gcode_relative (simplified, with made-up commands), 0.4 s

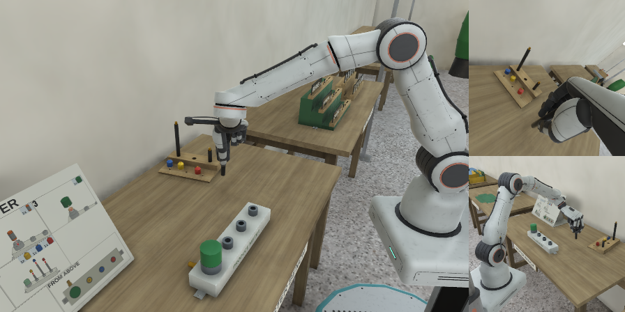R 661 -195 152, 0 -10 -100, 7 -99 9, 5, tips 22 51 176, 34 76 177, 9 78 178, -14 60 80, -31 59 72. Base. Camera 585 794 697, 3 -88 -48, -100 -4 1

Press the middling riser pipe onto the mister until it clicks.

G91 G1 X-53.6 Y80.0 Z8.7 A-0.1 B0.2 C0.2 S0.0
